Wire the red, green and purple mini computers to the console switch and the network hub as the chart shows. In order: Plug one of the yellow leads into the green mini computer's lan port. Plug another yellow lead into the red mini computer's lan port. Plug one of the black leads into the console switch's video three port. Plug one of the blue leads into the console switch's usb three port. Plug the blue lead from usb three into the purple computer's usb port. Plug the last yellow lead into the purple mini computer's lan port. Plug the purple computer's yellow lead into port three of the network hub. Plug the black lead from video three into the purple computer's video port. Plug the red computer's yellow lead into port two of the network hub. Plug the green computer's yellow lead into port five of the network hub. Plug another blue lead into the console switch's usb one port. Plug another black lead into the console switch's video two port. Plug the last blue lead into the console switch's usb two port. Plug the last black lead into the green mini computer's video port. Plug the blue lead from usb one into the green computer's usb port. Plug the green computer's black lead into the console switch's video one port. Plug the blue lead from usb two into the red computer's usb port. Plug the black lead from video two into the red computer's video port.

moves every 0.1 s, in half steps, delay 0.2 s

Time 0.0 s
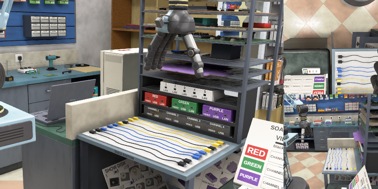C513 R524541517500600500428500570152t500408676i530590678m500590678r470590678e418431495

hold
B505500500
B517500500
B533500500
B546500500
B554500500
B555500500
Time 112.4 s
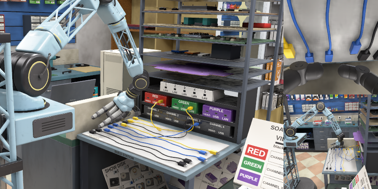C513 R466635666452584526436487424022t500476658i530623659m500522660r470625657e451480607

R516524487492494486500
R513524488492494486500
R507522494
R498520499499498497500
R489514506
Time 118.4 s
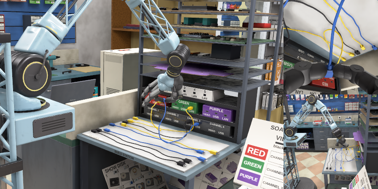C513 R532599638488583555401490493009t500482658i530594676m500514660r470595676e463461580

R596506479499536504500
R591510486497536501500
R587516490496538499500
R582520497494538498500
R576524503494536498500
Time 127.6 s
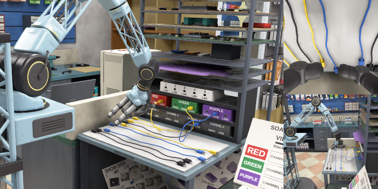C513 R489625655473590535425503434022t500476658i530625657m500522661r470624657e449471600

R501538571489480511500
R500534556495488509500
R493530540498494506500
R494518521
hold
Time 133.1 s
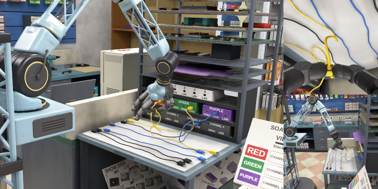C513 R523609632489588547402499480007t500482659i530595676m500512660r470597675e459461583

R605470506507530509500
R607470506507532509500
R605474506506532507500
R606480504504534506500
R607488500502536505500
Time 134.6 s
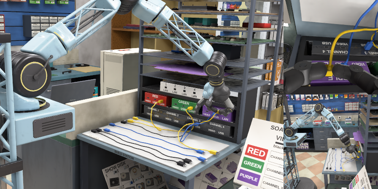C513 R590610629522586545419490558007t500482659i530595676m500512660r470595676e480485590

Rt500505497m500492496r500498500
Rm500494497
R498500499
Rr500501500
hold
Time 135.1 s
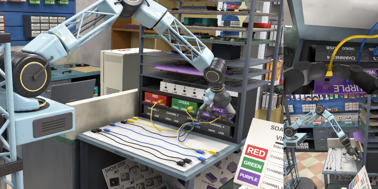C513 R592615629524586544420492559008t500482658i530594677m500512660r470593677e482489591

hold
hold
hold
R503500503507502494500
R506502507513504488500
R506502507515506484500i500501500m500493496
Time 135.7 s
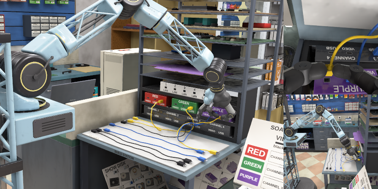C513 R592615630525585546420492559008t500482658i530594676m500513660r470594676e482488591

R505502508515506484500t500506496m500491495
R503502508511504489500t500504497m500494496
R505502504t500505497m500492496
R505500504i500499500m500494497
R502498505t500504498
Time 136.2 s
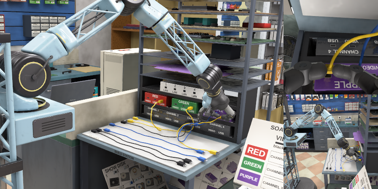C513 R594616632536577552422494562007t500482658i530595676m500512660r470594676e483486587

R502500505
R504500506t500505497i500501500m500492496
Rt500506497m500490495
R503500503t500507496m500489494
Rt500508496m500488493
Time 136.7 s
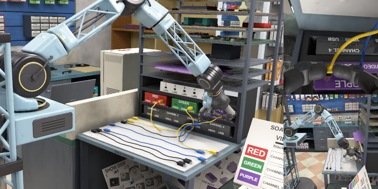C513 R595616632536577552422494562008t500482658i530595676m500513660r470594676e484486587

Rm500486492
Rt500509495
hold
hold
hold
hold
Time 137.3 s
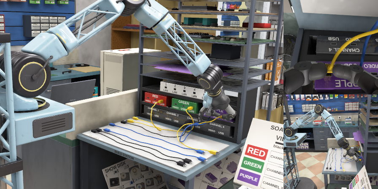C513 R595616632536577552422494562007t500482658i530595676m500513660r470594676e484486587

R502502505t500513492i500501499m500479486r500502499
R504502506t500516490m500475482
Rt500517490m500473482r500501500
R504500506i500499500
Rr500499500
hold
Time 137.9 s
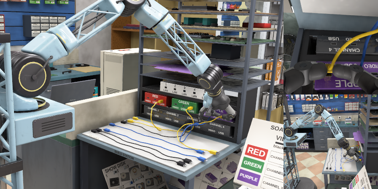C513 R595616633536577552422494562007t500482658i530596676m500513660r470596676e484486587

hold
hold
R505504508500498500500
R508504512503498499500
R510504514505496498500
R513506516506494496500
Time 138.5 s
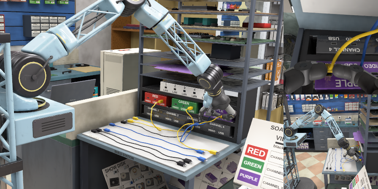C513 R595616633535577552421494561008t500482658i530594676m500513660r470595676e484487587

R513508518506494496500
R514508520506496496500
R515508523505496498500
R517508524
R518510526
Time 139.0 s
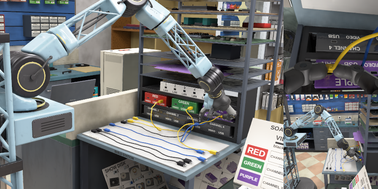C513 R596615633537573557419494559008t500483657i530594676m500514660r470595676e486487585

R518508526
R512506519
hold
hold
hold
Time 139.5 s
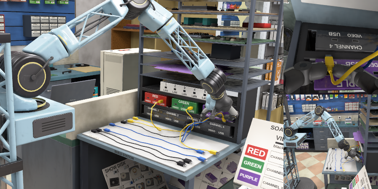C513 R598616635535573559417494556007t500482658i530594676m500513660r470598674e488490585

hold
hold
R502500505500504500500m500475483r500496502
R500500500500502500500t500515491m500478486
R496500494t500513492m500480487
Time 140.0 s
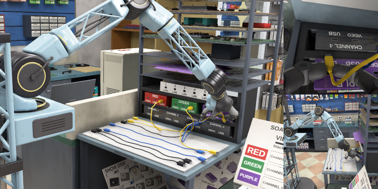C513 R598616635534573560417494555007t500482659i530594676m500513661r470598674e488490585

R491500490m500481488
R490500488t500511494m500484490
R490500488t500507496i500498501m500489494r500498501
R495500492t500505497i500499501m500492495
Rr500499501
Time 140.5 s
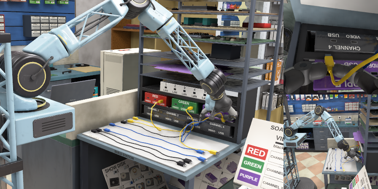C513 R596617634534573559417494556007t500482659i530594676m500513661r470594676e488488584

Ri500501500
Rr500501500
hold
hold
Rm500492496
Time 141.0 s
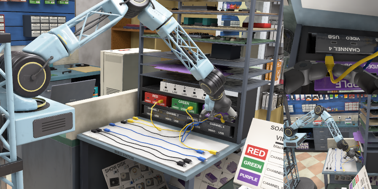C513 R596617633535573559417494556007t500482658i530594677m500513661r470594677e487488584

R499496497
R491486490
R483474483499498502500
R475466482496490505500
R469466486495482509500m500492495
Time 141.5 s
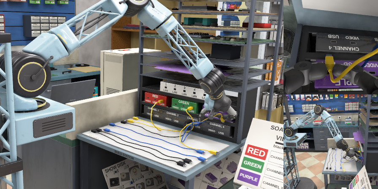C513 R594614631534573559417494556007t500482658i530594677m500513661r470594677e486485583

R457470494493474512500t500506497m500490494
R444476500492470514500t500507496m500489493
R431482508493466512500t500508496m500487493
R420490512492464510500t500509495m500486491
R412498518493462506500m500485491
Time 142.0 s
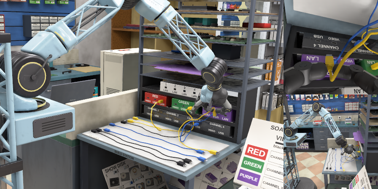C513 R582607630514578561408489536007t500482658i530594677m500513661r470594677e483479581

R407502520494462504500
R402506522495462502500
R398512525496462500500
R397516529496462499500
R396518531495462496500
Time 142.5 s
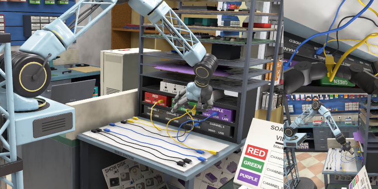C513 R557608635494581558401488505007t500482658i530594677m500513660r470594677e476474583

R395522533495464496500
R397524534495464496500
R400526532496466494500
R401526535494466493500
R401528539494466493500
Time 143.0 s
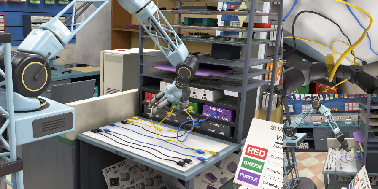C513 R530613643480584550404493474007t500482658i530594677m500513660r470594677e467471589

R403532540494464493500
R407534542494464493500
R409534547493464495500
R414536551491466495500
R422540554491466496500
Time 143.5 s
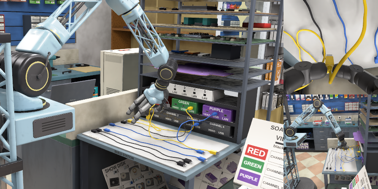C513 R505622653471588538417497445007t500482658i530594677m500513660r470594677e457473597

R434540556492466499500t500510494
R446538557493466502500t500509495m500487492
R465536553494470504500t500508496m500488494
R480532548495476507500t500505497i500499500m500492496r500499500
R491528541498484506500
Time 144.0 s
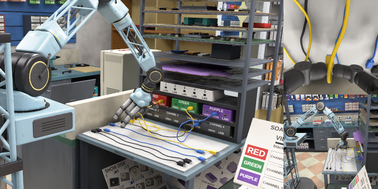C513 R489632667463590522437493423007t500482658i530594677m500513661r470594677e450484610

R493524534499490504500i500500499
R489518524497490503500i500501500r500501500
R482516514495488502500t500506498m500491496
R477520510494486504500t500507498i500501500m500489496
R474524507494488504500t500507498m500487495
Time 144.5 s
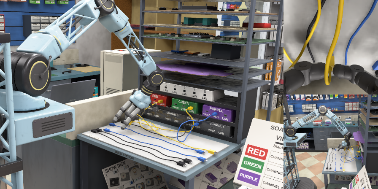C513 R486636675457589514447488416008t500483657i530594676m500514660r470594677e450493616

R479528505497492503500t500508497m500486494
R481526504i500501500m500485493r500501499
R489516500t500505498i500508496m500490495r500508496
Rt500497499i500517491m500501498r500520488
Rt500492501i500522486m500508500r500523486
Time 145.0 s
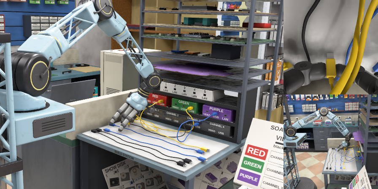C513 R481640676455589509453485413009t500482658i530596676m500515660r470596676e449497619

Rt500492501i500516490m500509500r500520486
Rt500492501i500515488m500509500r500513490
Rt500497500i500510492m500504500r500508493
Rm500501500r500505496
hold
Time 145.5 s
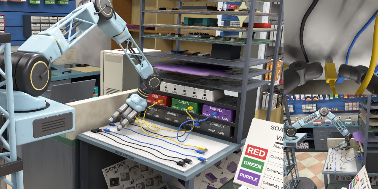C513 R481641676455589509453485413026t500474658i530619661m500524660r470621660e449498619

hold
R503498499
R514494497
R526488495500502500500t500502500m500499500
R530480490505512498500m500498500
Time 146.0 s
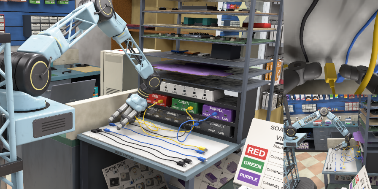C513 R482641676455589509453485413027t500474658i530624657m500524660r470625657e450498618

R524478488508520495500t500505499i500496503m500494498r500496504
R515484489506516496500t500499500i500501500m500499500r500500501
Rt500503499i500498502m500495498r500497502
Rt500499500i500503498m500501501r500501499
Rr500503497
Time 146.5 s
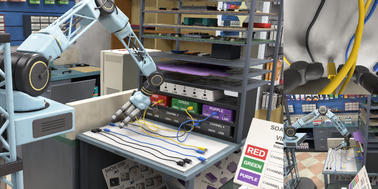C513 R487637674458589517444489418021t500476657i530623658m500521659r470624658e451492615

Rr500503497
Rr500505496
R494494498502504501500
R486484491504510501500
R480476484505518504500
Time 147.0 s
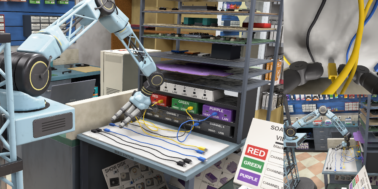C513 R487637674458589517443489418022t500476657i530625657m500521660r470622660e451492615

R477474481503526508500
R476474480503530510500
R476474478504532512500
R480474480503532514500
R486476482502534516500
